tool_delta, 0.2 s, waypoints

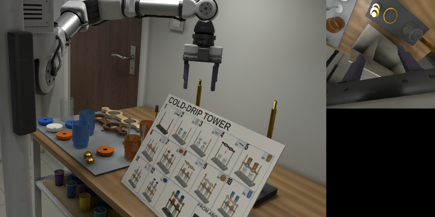R 130 254 1059, 0 99 -12, 100 -1 -4, 71. Base. Camera 548, 2 30 95, 100 -8 0

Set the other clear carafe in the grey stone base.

R526448501501504500500
